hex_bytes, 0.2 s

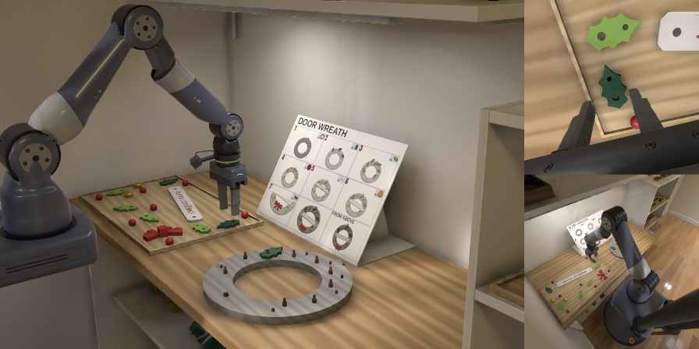R -101 603 1614, 0 100 0, -58 0 82, 46. Base. Camera 1460, -1 30 95, 100 3 0

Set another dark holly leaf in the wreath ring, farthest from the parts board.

7F9811824800800800952800800800
